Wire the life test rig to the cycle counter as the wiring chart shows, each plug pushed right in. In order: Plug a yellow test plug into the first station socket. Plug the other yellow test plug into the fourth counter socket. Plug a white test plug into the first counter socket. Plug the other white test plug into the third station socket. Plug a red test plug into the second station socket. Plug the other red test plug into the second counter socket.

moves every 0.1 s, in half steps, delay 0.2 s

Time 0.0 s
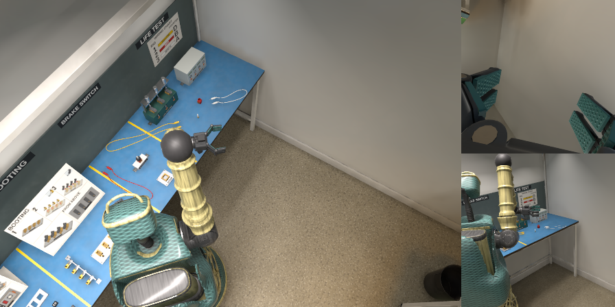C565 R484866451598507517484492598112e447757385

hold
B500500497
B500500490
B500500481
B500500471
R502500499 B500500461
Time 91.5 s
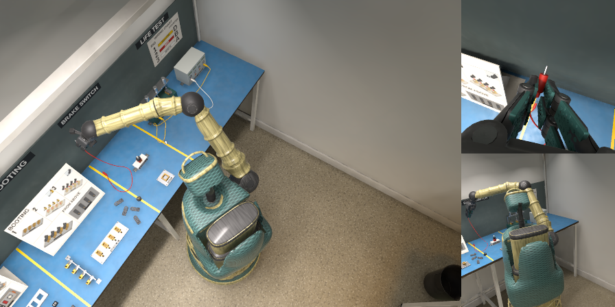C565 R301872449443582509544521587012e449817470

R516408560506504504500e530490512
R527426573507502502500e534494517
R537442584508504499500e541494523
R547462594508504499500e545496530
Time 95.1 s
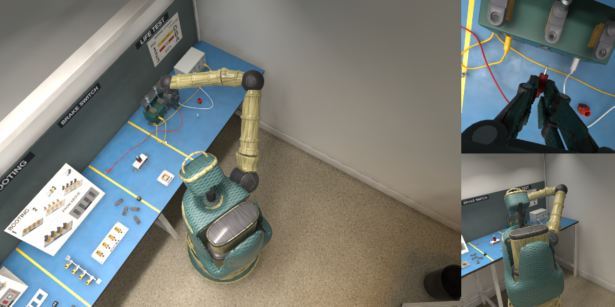C565 R406925540498600503554499584012e522836516

R491554505
R491526503500500500500
hold
hold
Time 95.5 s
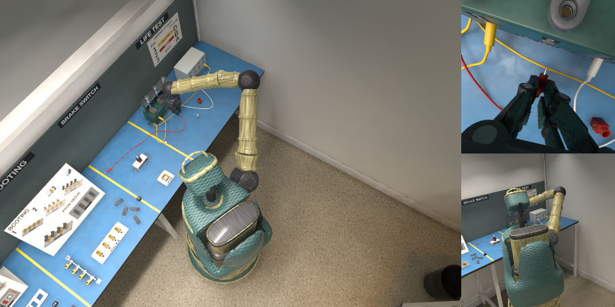C565 R406940541500600500554500584012e518843521

hold
R484504502
R470508505
R467506508
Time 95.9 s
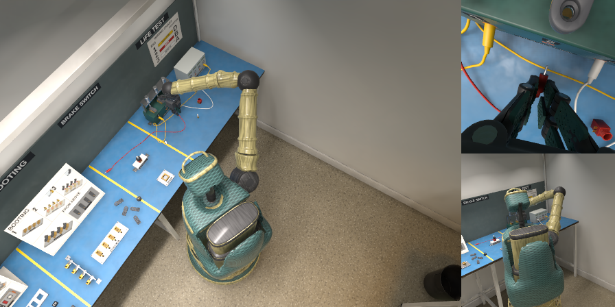C565 R406941542500600500554500584012e517843521

R474502510
R479498512
R483500511
R489500506
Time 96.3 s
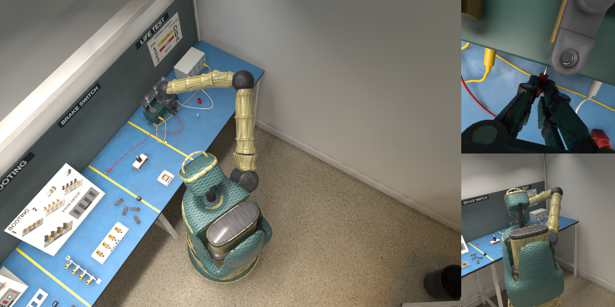C565 R399942543500600500554500584012e511843522

hold
hold
hold
R491498505e498508505
R486498509
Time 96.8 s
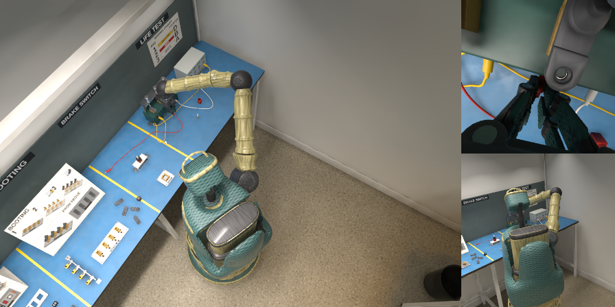C565 R398942545501600500554500584012e508844522

R483498511
R479498512
R483498511
hold
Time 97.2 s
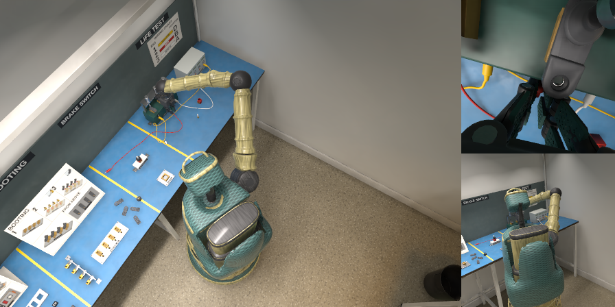C565 R396942545501600499554500584012e507845523

hold
R493498505
R496500501
R500500500
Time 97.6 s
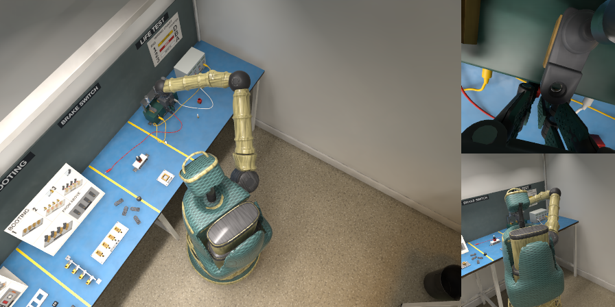C565 R396942546502600499554500584012e505845523

R501498497
R501498497
hold
hold
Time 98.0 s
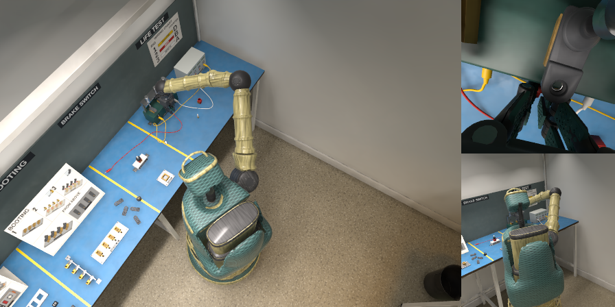C565 R396942546500600500554500584012e507845522

R501498497500500500518
hold
hold
hold
R500486500
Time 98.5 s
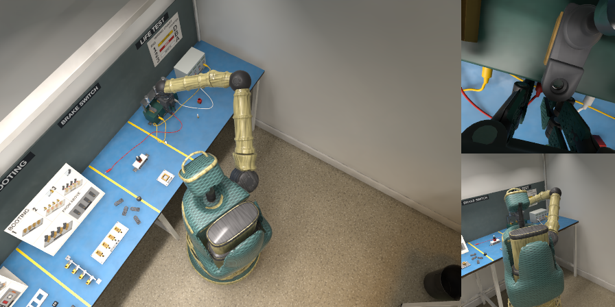C565 R396942545500600500554500584030e507845522

R503460497
R503444478503498503500e522476484
R499446449510494509500e530468478
R492464433516490515500e535464472
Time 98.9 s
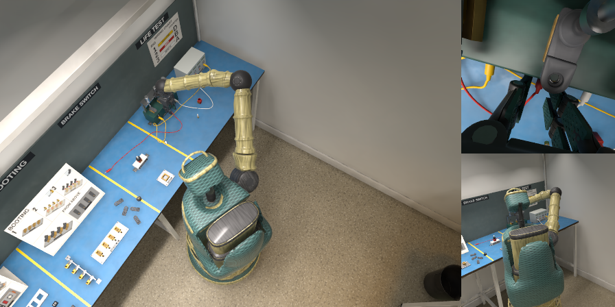C565 R397938545500600500554500584030e508843521

R486484433520488520500e530466472
R482498439523484523500e525470474
R479500444523484523500e520470473
R476500445524484525500e511470472
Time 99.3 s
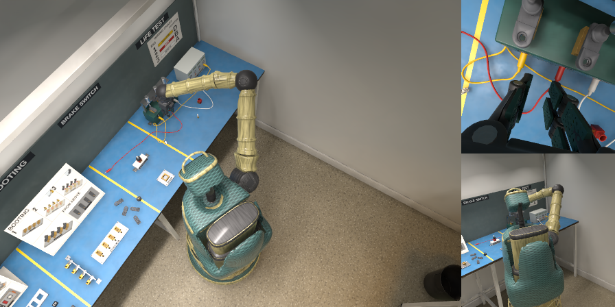C565 R395930533489599511549496587030e515836516

R472500446524484525500e502468471
R466500448524482525500e493468470
R462498450524482525500e485470471
R455496446522482524500e472474476
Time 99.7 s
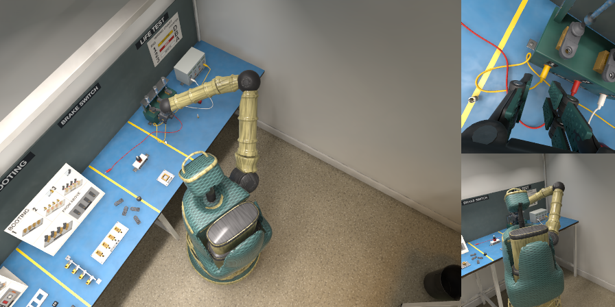C565 R390931521470592527540487591030e517829510

R442494440520478520500e460482483
R429496434516474513504
R420496432510474505500
R413492430508472499504
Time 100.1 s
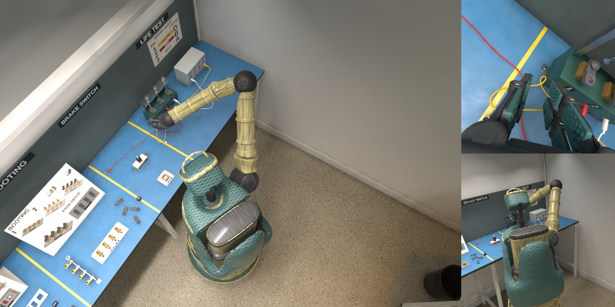C565 R380930510451579535529477593030e511823504

R409490431508472497500e418494481
R408492434508472497504e417500482
R407494438508472497500e418502481
R406496434509472495503e416506480
